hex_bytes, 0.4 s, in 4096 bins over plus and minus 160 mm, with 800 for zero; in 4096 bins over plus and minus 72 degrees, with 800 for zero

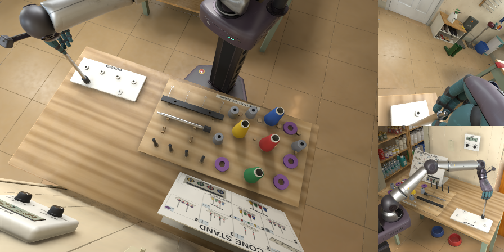R -436 631 512, 0 100 0, -52 -1 86, 8, tips 12 34 125, 21 59 126, 4 55 125, -13 51 122, -27 53 109. Base. Camera 871, 2 94 34, 100 -2 0

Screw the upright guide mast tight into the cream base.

7F18008007FD806357DF38058078037FA7F98027FF8088038008137FF801813800800800800
